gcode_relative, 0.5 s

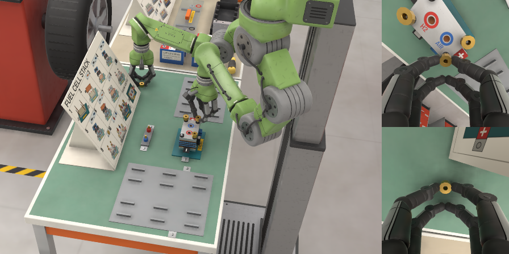R 510 -242 13, 0 1 -100, 97 26 1, 15, tips 18 -15 147, 18 16 147, -18 5 143, -18 -7 143. L 237 7 94, 0 0 -100, 74 -67 0, 14, tips 18 15 146, 18 -15 146, -18 -5 143, -18 6 143. Base. Camera 117 1385 1296, 8 -73 -67, -99 -16 5

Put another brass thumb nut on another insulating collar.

T1 G91 G1 X0.0 Y0.0 Z0.0 A0.0 B0.0 C0.0 S0.0
T1 M100 (thumb) 0.0 -1.0 0.0
T1 M100 (index) 0.0 -1.0 -0.1
T1 M100 (middle) 0.0 0.5 0.0
T1 M100 (ring) 0.0 0.5 -0.7
T2 G91 G1 X-3.7 Y18.0 Z-0.2 A0.2 B0.0 C-60.3 S0.0
T2 M100 (thumb) 0.0 1.2 1.1
T2 M100 (index) 0.0 -1.1 0.0
T2 M100 (middle) 0.0 -1.1 0.2
T2 M100 (ring) 0.0 1.1 0.1
